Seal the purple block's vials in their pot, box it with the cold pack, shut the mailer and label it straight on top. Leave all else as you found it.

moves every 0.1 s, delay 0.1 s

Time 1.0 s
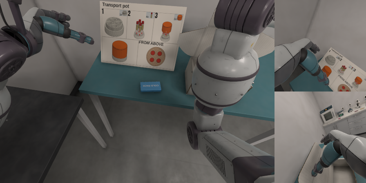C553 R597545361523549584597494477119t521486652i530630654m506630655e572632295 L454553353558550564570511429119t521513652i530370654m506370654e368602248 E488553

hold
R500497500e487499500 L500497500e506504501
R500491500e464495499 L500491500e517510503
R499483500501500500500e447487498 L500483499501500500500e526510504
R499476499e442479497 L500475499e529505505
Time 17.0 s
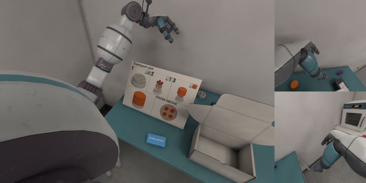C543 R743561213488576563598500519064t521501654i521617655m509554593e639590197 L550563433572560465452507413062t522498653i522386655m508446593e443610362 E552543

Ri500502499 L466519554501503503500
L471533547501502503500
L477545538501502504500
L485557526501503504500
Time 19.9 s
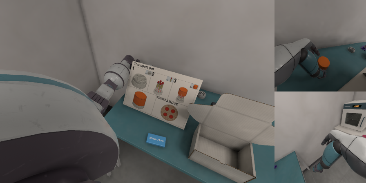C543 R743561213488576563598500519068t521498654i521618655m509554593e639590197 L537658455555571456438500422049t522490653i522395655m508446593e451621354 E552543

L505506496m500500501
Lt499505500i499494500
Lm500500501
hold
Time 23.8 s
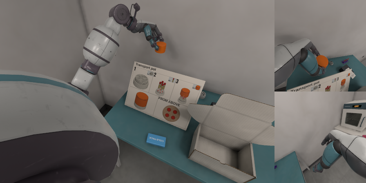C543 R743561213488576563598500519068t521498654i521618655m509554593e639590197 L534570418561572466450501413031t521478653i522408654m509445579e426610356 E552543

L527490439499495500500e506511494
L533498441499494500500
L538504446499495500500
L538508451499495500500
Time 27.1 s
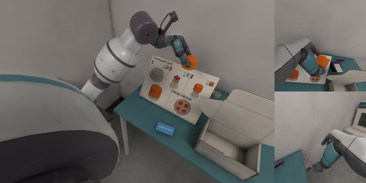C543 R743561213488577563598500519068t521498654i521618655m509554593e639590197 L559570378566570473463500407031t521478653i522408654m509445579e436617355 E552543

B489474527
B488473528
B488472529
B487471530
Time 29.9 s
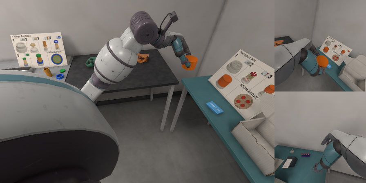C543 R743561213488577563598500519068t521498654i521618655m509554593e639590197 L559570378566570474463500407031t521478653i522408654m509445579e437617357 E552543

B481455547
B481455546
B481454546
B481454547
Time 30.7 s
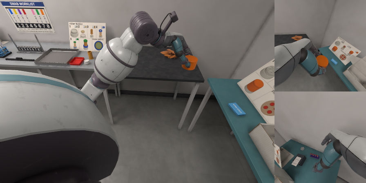C543 R743561213488576563598500519068t521498654i521618655m509554593e638590197 L559570378566570474463500407031t521478653i522408654m509445579e437617357 E552543

B481454547
B481454546
B481455546
B481455546
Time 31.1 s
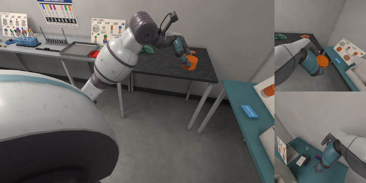C543 R743561213488577563598500519068t521498654i521618655m509554593e639590197 L559570378566570474463500407031t521478653i522408654m509445579e435617354 E552543

B481456546
B481456546
B482456545
B482456545
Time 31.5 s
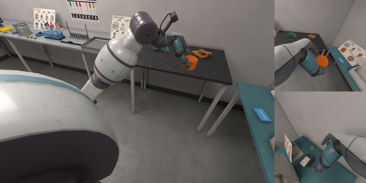C543 R743561213488577563598500519068t521498654i521618655m509554593e639590197 L559570378566570473463500407031t521478653i522408654m509445579e437617357 E552543

B482457544
L501500500 B482458544
B482458544
B482458543
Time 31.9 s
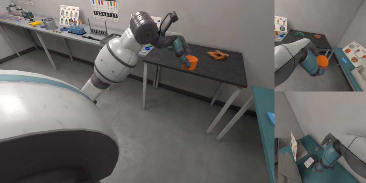C543 R743561213488576563598501519068t521498654i521618655m509554593e638590197 L559570378566570474463500407031t521478653i522408654m509445579e437617357 E552543

B482459542
B483460541
B483460541
B483460541
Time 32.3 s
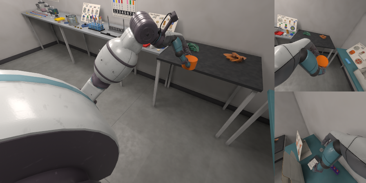C543 R743561213488576563598500519068t521498654i521618655m509554593e639590197 L559570379566570474463500407031t521478653i522408654m509445579e437617357 E552543

B484461540
B484462539
B484463538
B484464537
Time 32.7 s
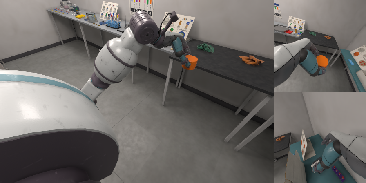C543 R743561213488577563598500519068t521498654i521618655m509554593e639590197 L559570378566570474463500407031t521478653i522408654m509445579e435617354 E552543

B485465537
B485466536
B486467535
B486467533
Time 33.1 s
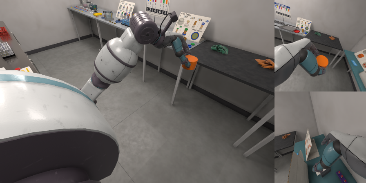C543 R743561213488577563598500519068t521498654i521618655m509554593e639590197 L559570378566570474463500407031t521478653i522408654m509445579e436617356 E552543

B486468533
B486469532
B487471531
B488472529
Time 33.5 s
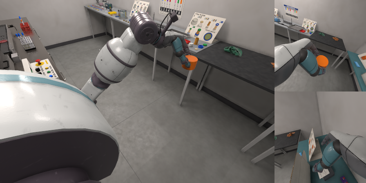C543 R743561213488576563598501519068t521498654i521618655m509554593e639590197 L559570379566570474463500407031t521478653i522408654m509445579e436617356 E552543

B488472528
B488473528
B489474527
B489476525
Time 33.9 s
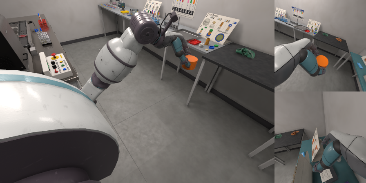C543 R743561213488577563598501519068t521498654i521618655m509554593e639590197 L559570378566570473463500407031t521478653i522408654m509445579e436617356 E552543

B490477524
B490478523
B491479522
B491480520
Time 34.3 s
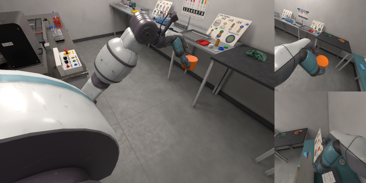C543 R743561213488577563598500519068t521498654i521618655m509554593e639590197 L559570378566570474463500407031t521478653i522408654m509445579e436617355 E552543

B492482519
B492483518
B493484517
B493485515
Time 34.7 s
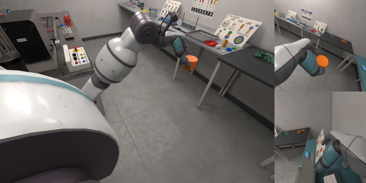C543 R743561213488576563598500519068t521498654i521618655m509554593e639590197 L559570378566570474463500407031t521478653i522408654m509445579e436617355 E552543

B494487514
B494488513
B495489512
B495490510
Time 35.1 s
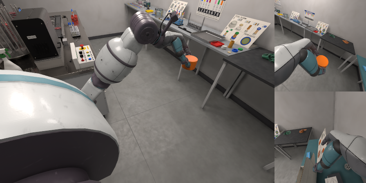C543 R743561213488576563598500519068t521498654i521618655m509554593e639590197 L559570378566570474463500407031t521478653i522408654m509445579e436617355 E552543

B496492508
B497493507
B498494506
B498495505
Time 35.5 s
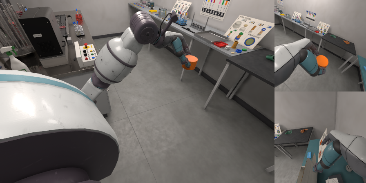C543 R743561213488576563598500519068t521498654i521618655m509554593e639590197 L559570379566570474463500407031t521478653i522408654m509445579e435617355 E552543

B498497503
B499498502
hold
hold
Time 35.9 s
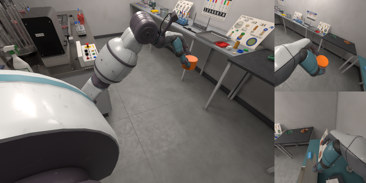C543 R743561213488576563598500519068t521498654i521618655m509554593e639590197 L559570379566570474463500407031t521478653i522408654m509445579e435617354 E552543

hold
hold
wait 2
E491499
E471499
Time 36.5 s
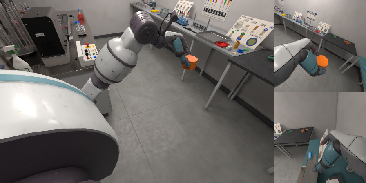C543 R743561213488576563598500519068t521498654i521618655m509554593e639590197 L559570379566570474463500407031t521478653i522408654m509445579e435617354 E552543

E444498
E414497
E385497
E360496
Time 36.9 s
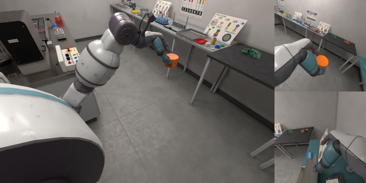C543 R740561268474576559591500541068t521498654i521618655m509554593e643591228 L524570387570570489485500401031t521478653i522408654m509445579e408617335 E539543

E341495
E328495
E322495
E322495
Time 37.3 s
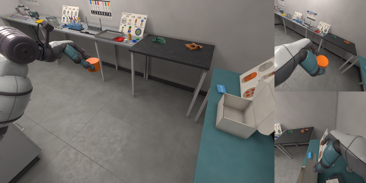C542 R685561386447576536556500583068t521498654i521618655m509554593e623591301 L437571373565570528539500408031t521478653i522408654m509445579e367617269 E507542

E330495
E344495
E365496
E391497
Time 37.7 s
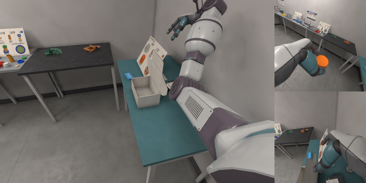C540 R537562466436576492488500599068t521498654i521618655m509554593e546591361 L359571294531570564590500456031t521478653i522408654m509445579e374618169 E466540

E421498
E452498
hold
hold
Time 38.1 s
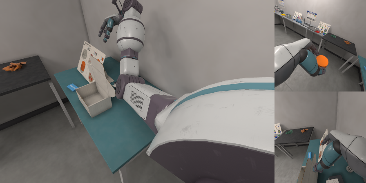C540 R443562460444576468451500587068t521498654i521618655m509554593e492592367 L345571233504570571600500494031t521478653i522408654m509445579e407618123 E443540

hold
hold
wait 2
R505511505500505500500i500498500
R511523511500510499500t500504500i500495500
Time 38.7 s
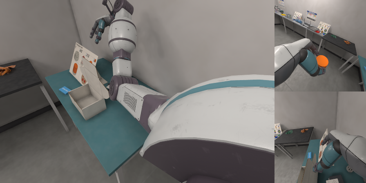C540 R436562458445576467449500586068t521498654i521618655m509554593e488593366 L345571228502570571600500497031t521478653i522408654m509445579e411618120 E441540

R517539518500516499500t500507500i500495500
R521547522500520499500t500503500i500495500
R524556525500524498500t500503500i500495500
R526558526500525498500t500503500i500497500
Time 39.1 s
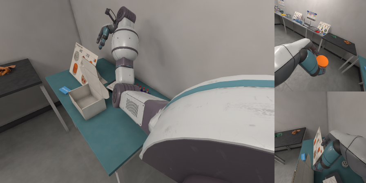C540 R442575465440577478466501594060t521503654i521612655m509554593e490602362 L345572228502570571600500497031t521478653i522408654m509445579e411618120 E441540

R526558526501526498500e506534477
R525559527501526497500t500498500i500499500e503530477
R524559527501526497500t500503500i500494500m500500499
R524560527500526497500t500499500i500499500m499500500
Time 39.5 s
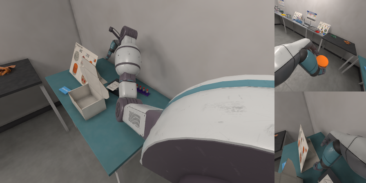C540 R452599477438578499501502600056t521505654i521609655m509554593e493616354 L345571228502570571600500497031t521478653i522408654m509445579e411618120 E441540

R524559527501526497500i500499500
R524559527501526497500t500501500i500503500m500500501
R524559527501526497500
R523558527501526497500
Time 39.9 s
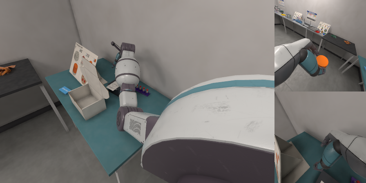C540 R462623489443580519535503594055t521505654i521607655m508554593e494623347 L345571228502570571600500497031t521478653i522408654m509445579e411618120 E441540

R521556525501525497500
R518551523501523497500
R515539518501518498500
R510526513501512498500
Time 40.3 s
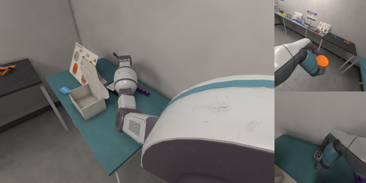C540 R471645500455582536564502577054t521507654i521609655m508554593e493623347 L345571228502571571600500497031t521478653i522408654m509445579e411618120 E441540

R505513506501507499500
hold
hold
hold
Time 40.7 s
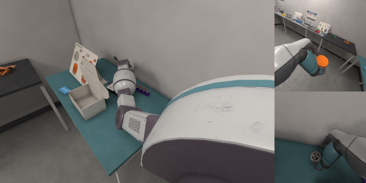C540 R474652504460582541572500569054t521507654i521609655m508554593e493622348 L345571228502570571600500497031t521478653i522408654m509445579e411618120 E441540

hold
hold
R497508505t500502499i500496500
R495517509t500503499
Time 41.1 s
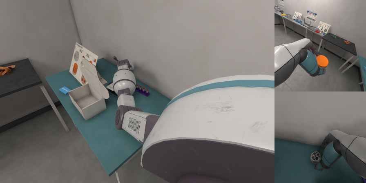C540 R474652504460582542572500569054t521507654i521609655m508554593e493622348 L345572228502570571600500497031t521478653i522408654m509445579e411618120 E441540

R493523511t500499500i500499500
R493523511t500506500i500493500m500500498
R494520508t500502500i500499500m500500499
R497516505i500501500
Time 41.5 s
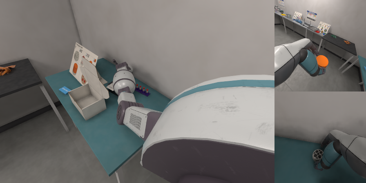C540 R471661508460582541572500569047t521511653i521603655m508554592e495618352 L345572228502570571600500497031t521478653i522408654m509445579e411618120 E441540

R498512502i500503500m500500501
R498510501
hold
hold
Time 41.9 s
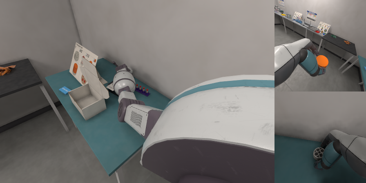C540 R470665510460582542572500569048t522511653i521605655m508554593e496616355 L345571228502570571600500497031t521478653i522408654m509445579e411618121 E441540

hold
Rt498500500
hold
R499503500t499505500i500496500
R499500500t499506500i500495500
R499499500
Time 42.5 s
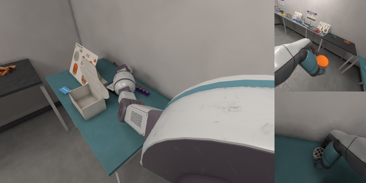C540 R470665510460582542572500569047t523512653i522604655m508554593e496616355 L345572228502570571600500497031t521478653i522408654m509445579e411618121 E441540

Rt499505500i500495500
R500499500t499504500i500495500
Rt500504500i500495500
Rt500504500i500495500
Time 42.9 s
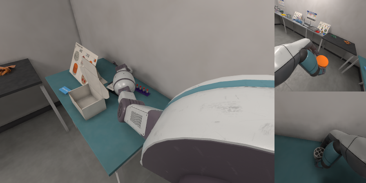C540 R470664509460582542572500569037t522518653i522597655m508554593e496616354 L345571228502570571600500497031t521478653i522408654m509445579e411618120 E441540

Rt500504500i500495500
Rt500504500i500495500
Rt501517497i502483497m500500497
Rt502530494i504471493m500499496
Rt503533492i505468491m500500496
Rt503535492i505466491m500500496
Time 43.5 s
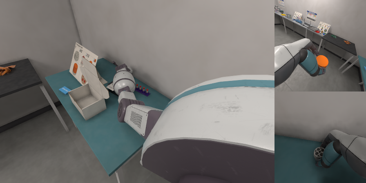C540 R470664509460582542572500569032t522521653i522593654m509554590e496616354 L345571228502570571600500497031t521478653i522408654m509445579e411618120 E441540

Rm500500496
R503494497m500500496
R507485492t503535491m500500496
R512475485
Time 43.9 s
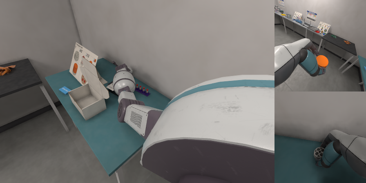C540 R470664509460582542573500569031t521521653i522592654m509554585e496617354 L345571228502570571600500497031t521478653i522408654m509445579e411618120 E441540

R516468480m500500496
R522466472500498500500
R529468464500497500500
R535471455499495499500m500501498
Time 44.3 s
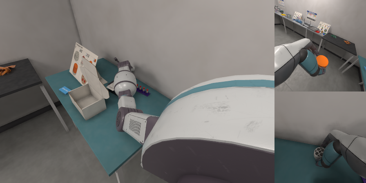C540 R477652501460581542572500569031t522522653i522593654m509554581e494625345 L345571228502570571600500497031t521478653i522408654m509445579e411618120 E441540

R538472451499494500500
R537475448499493500500
R536479445499493500500
R533482442499493500500
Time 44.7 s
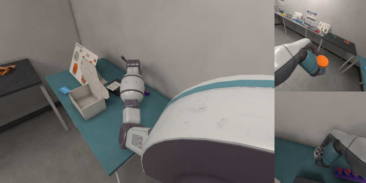C540 R491641482457582539567500574032t522522653i522593654m509555579e498638331 L345571228502570571600500497031t521478653i522408654m509445579e411618120 E441540

R532484440499493500500
R530487438499492500500
R529488438499492500500
R528489438499492500500
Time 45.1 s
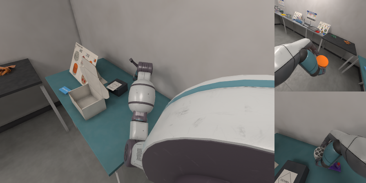C540 R504634457454582535559499580032t522522653i522593654m509555579e505648317 L345572228502570571600500497031t521478653i522408654m509445579e411618120 E441540

R528490437498492501500
R527490439498492501500
R526491443499492500500
R521492452499493500500
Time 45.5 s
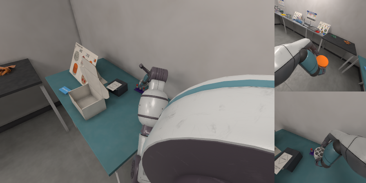C540 R515630432451582530551499586032t522522653i522593654m509555579e513656302 L345571228502570571600500497031t521478653i522408654m509445579e411618120 E441540

R516495464499495500500
R509497479
R504499492
R501500499
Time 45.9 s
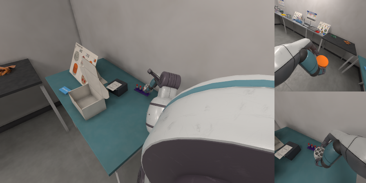C540 R522627416449582527545499589032t522522653i522593654m509555579e519659293 L345571228502570571600500497031t521478653i522408654m509445579e411618120 E441540

R500500501499499500500
R500500500
hold
hold
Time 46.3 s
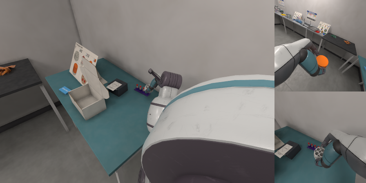C540 R522627416449582526544500590032t522522653i522593654m509555579e519659294 L345571228502570571600500497031t521478653i522408654m509445579e411618120 E441540

hold
R499500500
R498500500 B500500499
R496500500 B500500497
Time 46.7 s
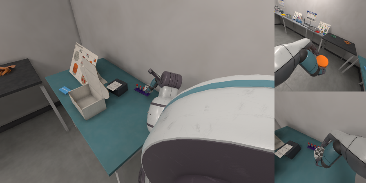C540 R522627416449582526544500590032t522522653i522593654m509555579e519659294 L345572228502570571600500497031t521478653i522408654m509445579e411618120 E441540

R495500501500499500500 B500500496
R493500501 B500500495
R492500501500499500500 B500500494
R490500500500499500500 B500500493
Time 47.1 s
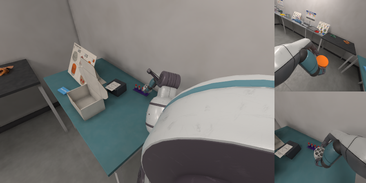C540 R520627416449582525544500590032t522522653i522593654m509555579e518659294 L345572228502570571600500497031t521478653i522408654m509445579e411618120 E441540

R489500500500498500500 B500500492
R487500500500498500500 B499500491
R486500501500498500500 B499500490
R485500501500498501500 B500500489
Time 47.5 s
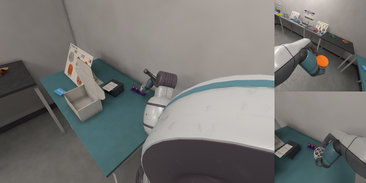C540 R515628416448582524541500591032t522522653i522593654m509555579e517659294 L345572228502571571600500497031t521478653i522408654m509445579e411618120 E441540

R484499500500497501500 B500501488
R481500500500497500500 B500501487
R480500500500497500500 B499500486
R479500500500497500500 B500500485
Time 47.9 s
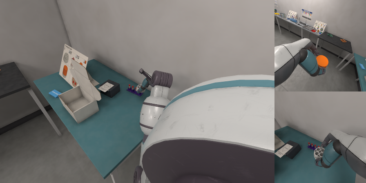C540 R508627416447582522538500593032t522522653i522593654m509555579e514658293 L345572228502571571600500497031t521478653i522408654m509445579e411618120 E441540

R479501500500497500500 B499500484
R477501499500496500500 B500500483
R475500498500496500500 B499500482
R475499498500496500500 B500501481
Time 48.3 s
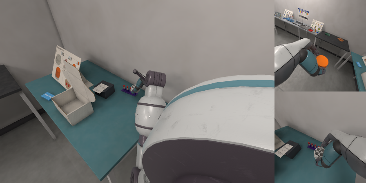C540 R499628416446582519533500594032t522522653i522593654m509555579e511658293 L345571228502571571600500497031t521478653i522408654m509445579e411618120 E441540

R474499498500496501500 B499501481
R473500498500496501500 B500500480
R472500497500496500500 B499500479
R471501497500496500500 B499500478
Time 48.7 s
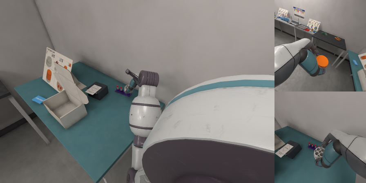C540 R488627415445582516528500596032t522522653i522593654m509555579e507657292 L345572228502571571600500497031t521478653i522408654m509445579e411618120 E441540

R470500497500496500500 B499500478
R469500495500495500500 B500500478
R468499495500495500500 B500501477
R468500494500495500500 B499501476
